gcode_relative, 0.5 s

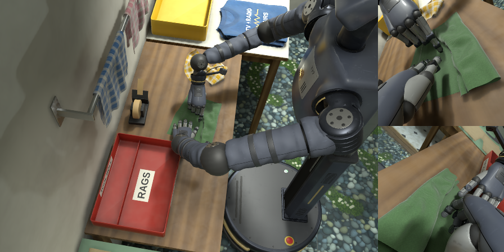R 433 -165 797, 1 -3 -100, -9 100 -3, 50, tips 15 2 125, 15 92 125, 6 43 74, -10 40 66, -22 39 60. L 475 -6 767, 0 -4 -100, -4 100 -4, 30, tips 55 -104 75, 27 -144 97, 4 -154 102, -17 -144 98, -39 -121 88. Base. Camera 427 765 2099, 3 -54 -84, -99 -10 3

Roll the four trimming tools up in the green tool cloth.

T1 G91 G1 X0.0 Y0.0 Z0.0 A0.0 B0.0 C0.0 S50.4
T2 G91 G1 X-0.2 Y-0.1 Z-5.5 A0.0 B0.0 C0.0 S30.1
T2 M100 (middle) 0.1 0.8 1.4
